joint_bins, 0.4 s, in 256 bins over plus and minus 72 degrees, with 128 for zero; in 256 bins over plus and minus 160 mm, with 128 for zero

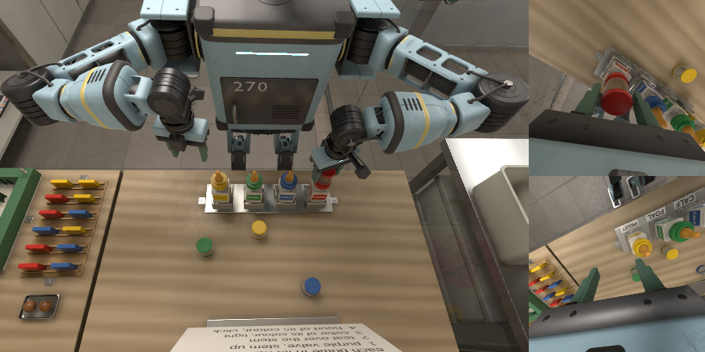R joints 97 54 -72 139 -79 101 96, 280 -206 254, 1 0 -100, 18 98 0, 64. L joints 108 44 -101 134 92 -82 -70, 299 160 183, 0 0 -100, 35 -94 0, 56. Torso joints 513. Base. Camera 678 -50 863, -48 5 -88, 2 100 4

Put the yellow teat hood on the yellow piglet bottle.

124 115 122 119 117 126 130 149 137 129 133 127 141 124 126 130 127 128 128 128
